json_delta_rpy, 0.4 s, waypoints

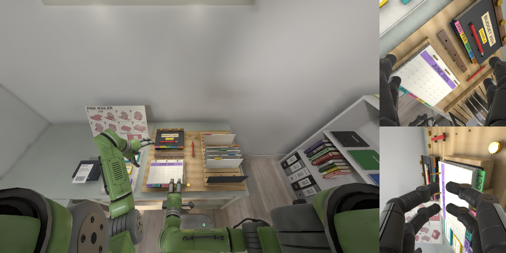R 308 70 139, 90 1 -43, -43 1 -90, 8, tips 19 -12 146, 18 12 147, -18 12 147, -18 -12 147. L 450 253 220, 30 -21 -93, 75 -54 37, 126, tips 18 74 147, 18 -74 147, -18 -74 147, -18 74 147. Base. Camera 108 -1 861, 63 -1 -77, -1 -100 0

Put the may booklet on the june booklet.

{"right": {"position": {"x": 105.7, "y": -84.2, "z": 63.1}, "rotation": {"roll": -0.4, "pitch": 19.6, "yaw": -0.1}, "thumb": {"thumb_x": 0.0, "thumb_y": 0.1, "thumb_z": 0.0}, "index": {"index_x": 0.0, "index_y": -0.3, "index_z": 0.1}, "middle": {"middle_x": 0.0, "middle_y": 0.2, "middle_z": 0.0}, "ring": {"ring_x": 0.0, "ring_y": -0.7, "ring_z": 0.0}}, "left": {"position": {"x": 0.1, "y": -0.1, "z": 0.0}, "rotation": {"roll": 0.1, "pitch": 0.0, "yaw": 0.0}}}
